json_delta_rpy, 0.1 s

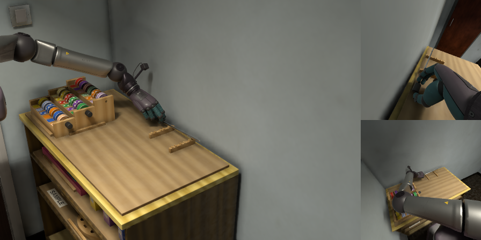R 701 -19 35, 38 -12 -92, 0 -99 13, 31, tips 15 22 124, 23 69 126, 7 68 126, -10 40 66, -21 39 59. Base. Camera -114 -1224 784, 54 70 -46, 79 -61 0

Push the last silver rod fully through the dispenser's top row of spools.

{"arm": {"grip": 0.23, "thumb": {"thumb_x": 0.0, "thumb_y": 1.2, "thumb_z": 0.0}, "index": {"index_x": 0.1, "index_y": -1.7, "index_z": 0.0}, "middle": {"middle_x": 0.0, "middle_y": -2.0, "middle_z": 0.0}}}
